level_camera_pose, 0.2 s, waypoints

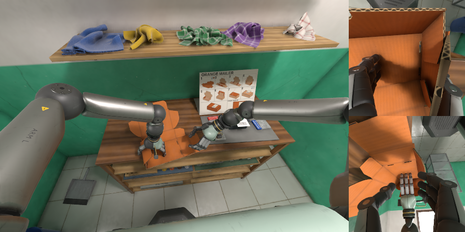R 97 597 357, -70 71 -10, 14 0 -99, 48, tips 0 -34 145, 23 32 146, 0 32 147, -23 32 147. L -127 673 330, -18 98 -3, -97 -19 -18, 117, tips 0 69 145, 23 -66 147, 0 -66 147, -23 -68 146. Base. Head -7 48. Camera 1506, 0 74 67, 100 0 0
R524649339430571490514500401048t500500500i500500500m500500500r500500500 L468668333482598497403481482117t500500500i500500500m500500500r500500500 B500500500 E500500

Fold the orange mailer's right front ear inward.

R524649340430571490514499401048 L468672332476597496405476483119t500498501i500497500m500497500
